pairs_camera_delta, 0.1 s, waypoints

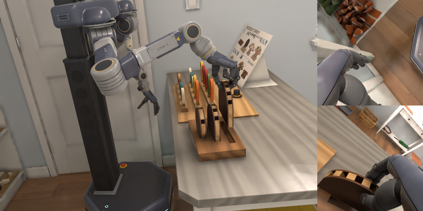R 242 -71 1004, 14 92 36, 99 -14 -3, 15, tips 16 30 124, 24 60 125, 6 59 125, -10 43 56, -22 42 50. L -74 33 1834, -32 84 43, -94 -35 -2, 96, tips 15 12 123, 21 -106 124, 4 -106 125, -13 -107 122, -28 -104 102. Base. Camera 1310, -11 -91 -40

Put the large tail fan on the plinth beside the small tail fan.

R: position x=-8 y=+29 z=-37 rotation rx=-0.3 ry=+0.1 rz=-0.3 grip=-15 thumb thumb_x=+2 thumb_y=+23 thumb_z=-8 index index_x=-2 index_y=-10 index_z=-4 middle middle_x=+0 middle_y=-12 middle_z=-5 ring ring_x=+0 ring_y=-1 ring_z=+0 little little_x=+1 little_y=+0 little_z=+0 | L: position x=+0 y=+0 z=+0 rotation rx=-0.1 ry=+0.1 rz=-0.2 | base forward=+0 left=+1 turn_left=+0.0
